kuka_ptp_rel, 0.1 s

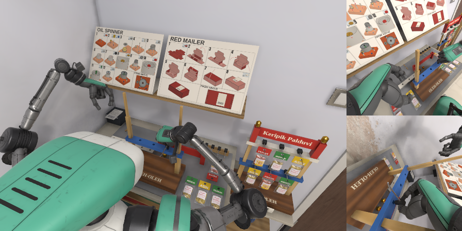R joints 63 55 -31 131 76 -80 -22, 451 -128 237, 48 -10 -87, 25 97 3, 6, tips 15 31 124, 16 58 125, 7 45 63, -10 43 56, -22 42 51. L joints 104 45 -49 83 104 -100 25, 493 164 396, -30 -30 -91, -85 51 12, 44, tips 15 -17 125, 23 -77 126, 6 -76 126, -10 -40 66, -21 -39 60. Torso joints 230. Base. Camera -146 -213 841, 80 8 -59, 12 -99 3

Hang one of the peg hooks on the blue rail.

R: PTP_REL {A1 -0.28, A2 0.11, A3 -0.05, A4 0.07, A5 -0.16, A6 0.23, A7 -0.07}
R: GRIP(0.0)
L: GRIP(43.8)
